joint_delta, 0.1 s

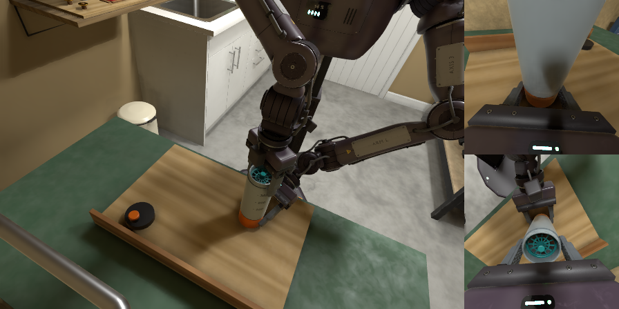R joints 108 10 -130 94 -52 15 -146, 475 -47 187, 0 0 -100, 66 75 0, 71. L joints 39 26 -108 83 35 -26 -123, 469 -43 35, 73 -50 -47, -56 -83 0, 67. Torso joints 833. Base. Camera 879 -43 644, -70 -14 -70, -30 95 10

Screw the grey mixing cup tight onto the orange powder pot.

R467521545489452476717490 L500500501500498500502490 B500500500
